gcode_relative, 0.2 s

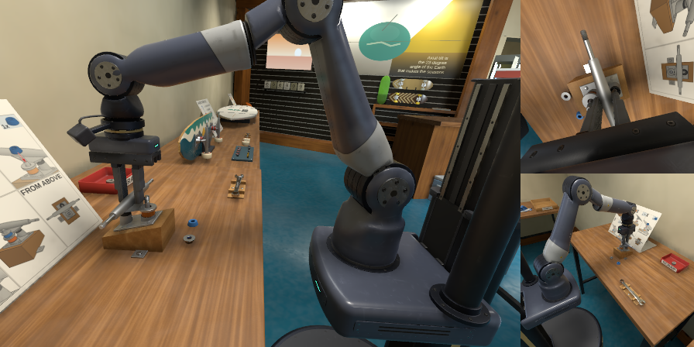R 569 61 100, 0 0 -100, 100 3 0, 20. Base. Camera 319 515 323, -1 -95 -33, -100 -2 7

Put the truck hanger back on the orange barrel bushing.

G91 G1 X0.0 Y0.0 Z0.0 A0.0 B0.0 C0.0 S29.9
